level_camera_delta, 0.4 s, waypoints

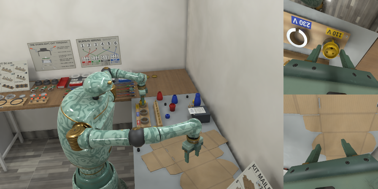R 214 935 928, 0 100 0, 81 0 58, 66. L -56 983 1615, 0 100 0, -13 0 99, 60. Base. Camera 1045, -3 49 87, 100 6 0

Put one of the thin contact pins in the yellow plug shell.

R500500500 L527458501500530500500 B500500500
